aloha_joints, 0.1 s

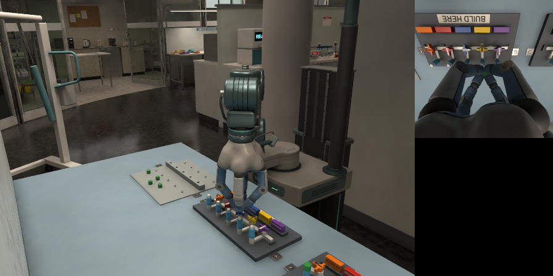R joints -1 -49 32 59 3 89 1, 516 353 103, 0 -1 -100, 68 73 -1, 7, tips 0 -11 157, 13 0 156, 0 15 157, -13 0 157. Torso joints 498. Base. Camera 928 916 502, -47 -82 -32, -86 51 -3
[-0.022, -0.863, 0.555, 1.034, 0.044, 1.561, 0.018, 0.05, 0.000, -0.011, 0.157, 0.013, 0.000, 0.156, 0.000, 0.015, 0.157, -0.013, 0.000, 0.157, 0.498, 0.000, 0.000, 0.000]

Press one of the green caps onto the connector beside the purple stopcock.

[-0.082, -0.825, 0.642, 0.897, -0.015, 1.604, 0.098, 0.00, 0.000, 0.007, 0.146, -0.014, 0.000, 0.138, 0.000, -0.014, 0.139, 0.014, 0.000, 0.139, 0.498, 0.000, 0.000, 0.000]
